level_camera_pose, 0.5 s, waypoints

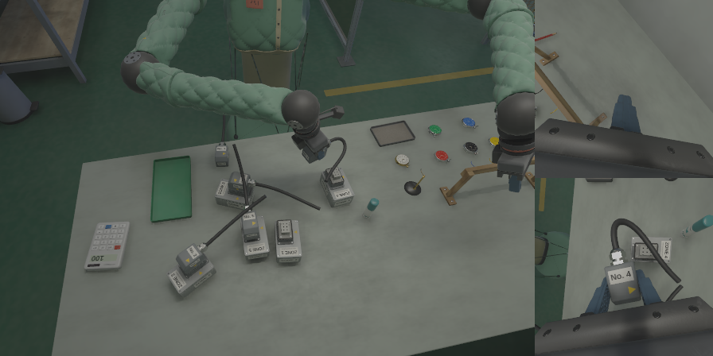R 135 706 542, 29 94 17, 51 0 -86, 42. L 604 650 384, 39 86 -32, -64 0 -77, 0. Camera 875, 0 85 53, 100 1 0
R534676386529594517551500414042 L651663346539586468436500423000

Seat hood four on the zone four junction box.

R542676383515594531591500458032
